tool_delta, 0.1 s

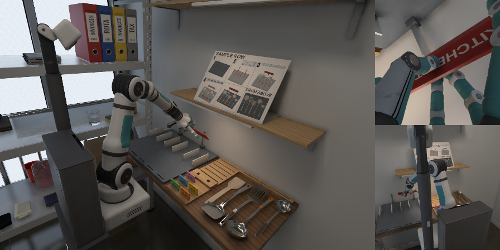R 57 581 1253, 54 70 47, 53 -71 46, 2, tips 0 -9 145, 89 -29 145, 6 7 145, -6 7 145, -89 -29 145. Base. Camera 748, 2 41 91, 100 -6 0

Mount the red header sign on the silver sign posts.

R550523504491500500498t500518488i501500500m490487490r511489491l500500500 B500500500
